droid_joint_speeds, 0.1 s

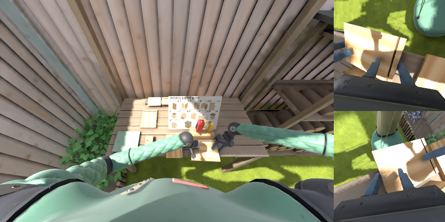R joints 41 72 -88 112 95 -58 -143, 414 -366 820, -37 41 -83, 21 91 36, 48. L joints 21 16 -71 111 32 -78 73, 412 -202 816, -1 -39 -92, 4 92 -40, 49. Torso joints 892. Base. Head 0 52. Camera 135 -7 1644, 61 0 -79, 0 -100 0

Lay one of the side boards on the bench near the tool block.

[-0.04, -0.05, 0.00, -0.14, 0.01, -0.01, -0.18, 0.60, -0.06, -0.06, -0.01, -0.13, -0.11, 0.10, 0.04, 0.59, 0.001, 0.000, 0.000, 0.00, 0.00, 0.00]
